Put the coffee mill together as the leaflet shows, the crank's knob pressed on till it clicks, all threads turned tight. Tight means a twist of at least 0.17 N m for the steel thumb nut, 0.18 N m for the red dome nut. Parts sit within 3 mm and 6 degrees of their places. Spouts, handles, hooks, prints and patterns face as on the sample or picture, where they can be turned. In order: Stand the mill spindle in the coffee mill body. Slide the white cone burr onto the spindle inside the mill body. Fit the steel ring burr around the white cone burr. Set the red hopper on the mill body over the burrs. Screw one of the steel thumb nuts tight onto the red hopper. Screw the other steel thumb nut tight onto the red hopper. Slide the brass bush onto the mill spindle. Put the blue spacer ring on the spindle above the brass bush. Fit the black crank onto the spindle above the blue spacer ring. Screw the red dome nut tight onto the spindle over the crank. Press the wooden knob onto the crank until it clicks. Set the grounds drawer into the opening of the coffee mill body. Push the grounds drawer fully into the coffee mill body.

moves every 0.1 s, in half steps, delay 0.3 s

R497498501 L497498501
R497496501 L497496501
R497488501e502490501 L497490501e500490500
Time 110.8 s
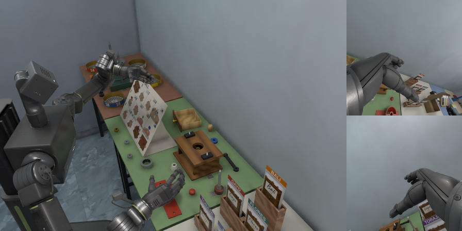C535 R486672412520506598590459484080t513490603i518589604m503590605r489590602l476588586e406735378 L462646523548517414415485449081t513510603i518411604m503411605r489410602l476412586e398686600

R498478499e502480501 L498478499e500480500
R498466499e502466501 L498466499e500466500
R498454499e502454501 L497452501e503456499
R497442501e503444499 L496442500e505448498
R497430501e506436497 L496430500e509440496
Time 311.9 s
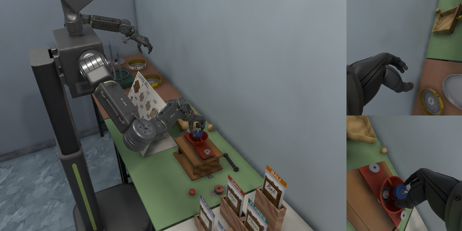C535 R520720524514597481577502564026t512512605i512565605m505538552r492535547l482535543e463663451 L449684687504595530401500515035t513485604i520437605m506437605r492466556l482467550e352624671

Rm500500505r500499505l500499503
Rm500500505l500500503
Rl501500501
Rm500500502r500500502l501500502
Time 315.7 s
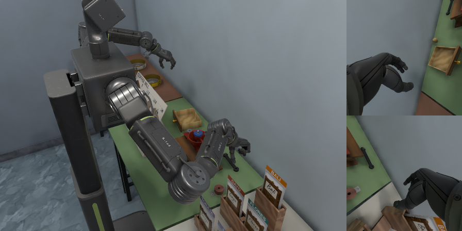C535 R557709467514597481576501565033t513508605i512570605m505537562r492534555l482533550e502659392 L484683628504595530401500514035t513485604i520437605m506437605r492466556l482467550e387624612

hold
hold
hold
hold
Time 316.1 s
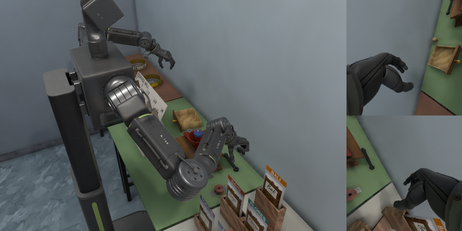C535 R556708468514597481576502565033t513508605i512570605m505537562r492534555l482533550e502659392 L484684629504595529401500514035t513485604i520437605m506437605r492466556l482467550e387624612

hold
R498502499 L498502499
R499514498e499516502 L499514498e502516501
R499532498e499534502 L499530498e502534501
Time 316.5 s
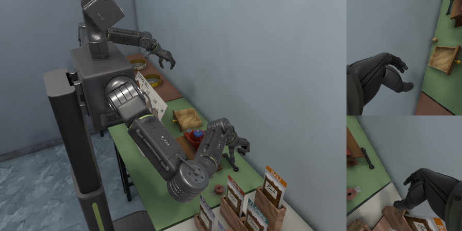C535 R556708468514597481576502565033t513508605i512570605m505537562r492534555l482533550e502659392 L484684629504595530401500514035t513485604i520437605m506437605r492466556l482467550e387624612

R499548498e499550502 L499548498e502550501
R498554499e502556501 L499554498e502556501
R498550499e502552501 L498550499e502554501
R498534499e502538501 L498532499e500538500
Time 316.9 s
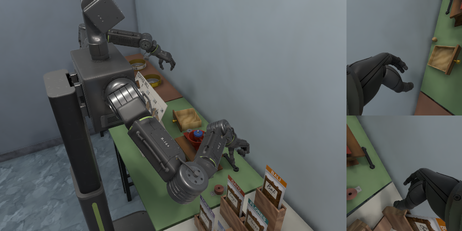C535 R556712468514597481576502565033t513508605i512570605m505537562r492534555l482533550e502663392 L484688629504595530401500514035t513485604i520437605m506437605r492466556l482467550e388628612

hold
L499504498
hold
hold
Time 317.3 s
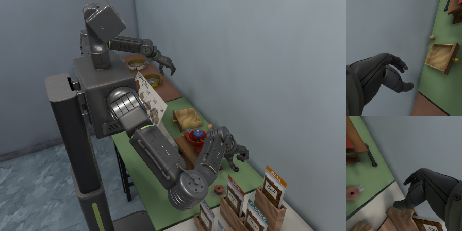C535 R556719468514597481576502565033t513508605i512570605m505537562r492534555l482533550e502669392 L484694629504595530401500514035t513485604i520437605m506437605r492466556l482467550e388634612

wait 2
Rt500499500i500502500
Rt500494501i500508501
Rt500487500i500514500
Rt500484499i501515498
Rt500487498i501510498
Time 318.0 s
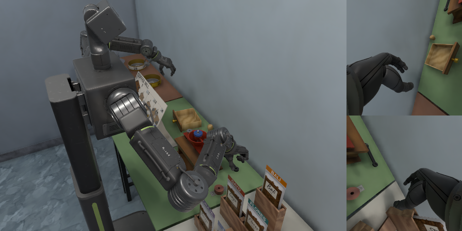C535 R556719468514597481576502565033t512508605i512571605m505537562r492534555l482533550e502670392 L484694629504595530401500514035t513485604i520437605m506437605r492466556l482467550e388635612

hold
hold
hold
R501502517499494502500t500501500i500499500
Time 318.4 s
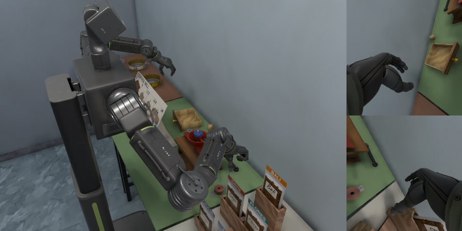C535 R556719468514597481576502565057t512492604i513587604m505537562r492534555l482533550e502670392 L484694629504595530401500514035t513485604i520437605m506437605r492466556l482467550e388635612

R505508539501488504500t500507501i500494501
R510518574500478506500t501510499i500489496
R513528600499470510500t500513494i500485489
R515538619499464512500t500513488i500487487
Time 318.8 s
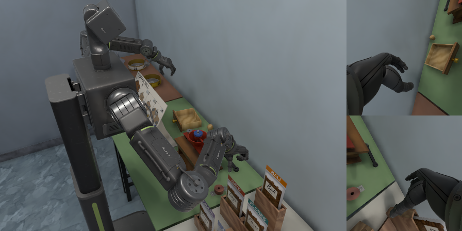C535 R556719469514597481575502566059t512490603i513588604m505537562r492534555l482533550e503670392 L484694629504595530401500514035t513485604i520437605m506437605r492466556l482467550e388635612

R515546627500458513500t500510488i500490491
R514556631500456515500t501511492i501490496
R510564628502454515500t501510496i501490499
R507572625502454515500t501510499i501495500
